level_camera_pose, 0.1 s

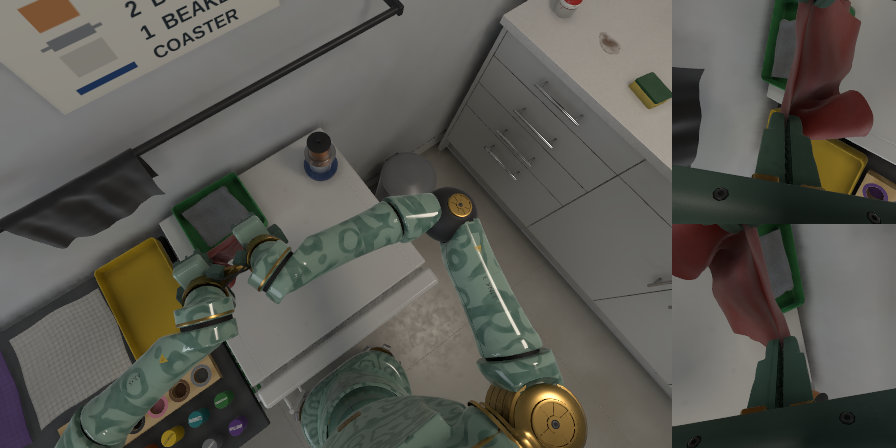R -168 670 199, -42 75 52, -43 -67 61, 2. L -248 670 138, -34 75 57, 43 66 -61, 2. Base. Camera 1795, 0 95 31, 100 0 0
R458667300458575552457433561002 L438667284466575557543566439002 B500500500

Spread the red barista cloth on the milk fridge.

R458667300458574552457433561000 L438667285466575557543566439004
